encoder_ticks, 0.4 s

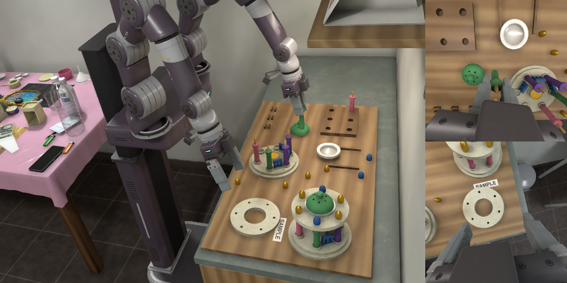R joints 22 -3 32 132 1 -5 -20, 348 -305 197, 37 -15 -92, -7 -99 13, 94. L joints -12 19 33 96 -2 19 2, 469 107 156, 21 -3 -98, -20 -98 -1, 22. Torso joints 804. Base. Camera 673 -1109 944, -34 74 -58, 94 31 -14
2299,2017,2410,3551,2057,1996,1816,94,1915,2260,2429,3144,2027,2267,2069,22,804,0,0,2048

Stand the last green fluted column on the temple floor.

2297,2018,2410,3550,2059,1995,1816,94,1789,2176,2466,3248,2044,2214,2054,16,804,0,0,2048
